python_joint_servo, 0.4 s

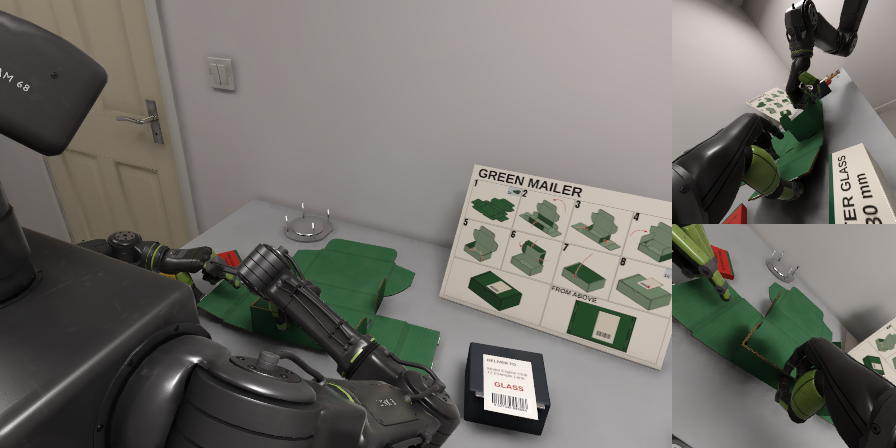R joints 47 15 -65 110 19 -97 63, 442 11 876, -3 0 -100, 99 12 -3, 0, tips 18 40 106, 19 54 107, 6 44 63, -10 43 56, -22 41 51. L joints 26 55 -41 86 141 -51 -93, 468 198 871, 20 -61 -77, -25 73 -64, 50, tips 14 -2 124, 15 -90 125, 6 -44 74, -10 -40 66, -22 -39 59. Torso joints 426. Base. Camera -121 -380 1488, 77 40 -50, 45 -89 -1
right.servo_j([0.821, 0.265, -1.135, 1.928, 0.328, -1.700, 1.100])
right.gripper.move(0.000)
right.move_thumb(0.018, 0.040, 0.106)
right.move_index(0.019, 0.054, 0.107)
right.move_middle(0.006, 0.044, 0.063)
right.move_ring(-0.010, 0.043, 0.056)
right.move_little(-0.022, 0.041, 0.051)
left.servo_j([0.458, 0.962, -0.714, 1.503, 2.456, -0.895, -1.620])
left.gripper.move(0.050)
left.move_thumb(0.014, -0.002, 0.124)
left.move_index(0.015, -0.090, 0.125)
left.move_middle(0.006, -0.044, 0.074)
left.move_ring(-0.010, -0.040, 0.066)
left.move_little(-0.022, -0.039, 0.059)
torso.move(0.426)
base.move(0.000, 0.000, 0.000)

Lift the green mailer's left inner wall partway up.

right.servo_j([0.805, 0.275, -1.168, 1.882, 0.326, -1.640, 1.113])
right.move_thumb(0.022, 0.062, 0.087)
right.move_index(0.023, 0.036, 0.096)
right.move_middle(0.006, 0.045, 0.063)
right.move_little(-0.021, 0.041, 0.051)
left.servo_j([0.475, 0.970, -0.721, 1.530, 2.443, -0.877, -1.584])
left.gripper.move(0.048)
left.move_thumb(0.015, -0.004, 0.124)
left.move_index(0.015, -0.091, 0.125)
left.move_ring(-0.010, -0.041, 0.065)
left.move_little(-0.021, -0.040, 0.059)
